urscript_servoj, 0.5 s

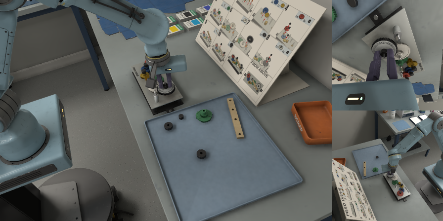R joints 26 30 21 104 -28 56 -84, 544 -92 71, 1 0 -100, -94 34 -1, 15. Torso joints 404. Base. Camera 396 -674 589, 16 67 -73, 92 -36 -12
servoj([0.4567, 0.5192, 0.3655, 1.8217, -0.4949, 0.9693, -1.4585])
rq_move(204)
set_torso([0.404])
set_base([0.000, 0.000, 0.0000])

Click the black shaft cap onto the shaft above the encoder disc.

servoj([0.4582, 0.5118, 0.3666, 1.8340, -0.4918, 0.9631, -1.4558])
rq_move(150)
